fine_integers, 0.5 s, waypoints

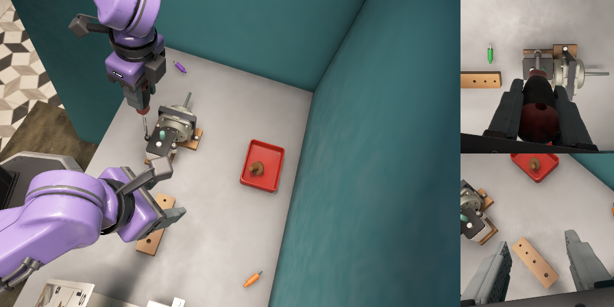R 592 -209 228, 42 41 -81, 70 -72 0, 60. L 523 -15 235, -1 0 -100, 39 92 0, 32. Camera 640 -404 788, 9 46 -88, 99 6 13
59172,-20902,22760,-25840,-10517,-8379,6003,52304,-1509,23466,-6250,-30719,-11,3164

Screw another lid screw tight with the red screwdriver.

59163,-20909,22734,-25839,-10517,-8380,6003,52356,-1354,23463,12249,-28913,-96,93
